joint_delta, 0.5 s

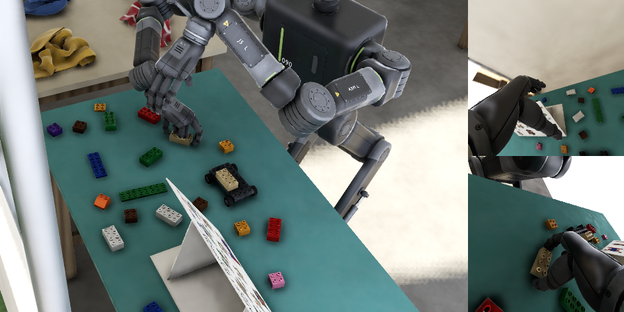R joints 41 68 -59 116 102 -71 -79, 285 -236 21, -1 0 -100, -43 90 0, 77, tips 15 1 124, 24 92 125, 6 93 125, -10 40 66, -21 39 60. L joints 102 1 -60 82 55 -112 67, 500 -59 397, 0 0 -100, -100 0 0, 96, tips 15 12 123, 21 -106 124, 4 -106 125, -13 -107 122, -28 -104 102. Torso joints 261. Base. Camera 1318 796 1341, -57 -45 -69, -68 73 8

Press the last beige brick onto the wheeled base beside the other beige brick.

R500499500499499500500482t500510500i500490500m500491500r499500500l500500500 B500500500
